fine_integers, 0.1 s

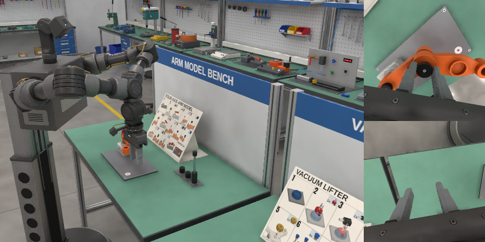R 529 -298 250, 0 0 -100, -70 71 -1, 44. L 403 108 178, 0 0 -100, -23 -97 0, 29. Base. Camera 913 -1543 907, -15 92 -36, 99 16 0
52876,-29839,24954,-11953,29041,-81,4382,40319,10841,17786,-31202,3642,56,2904,0,0,0

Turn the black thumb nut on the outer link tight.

52936,-29893,24897,-11952,29039,-71,4382,40541,10733,17780,-29278,11337,-12,0,4,0,1
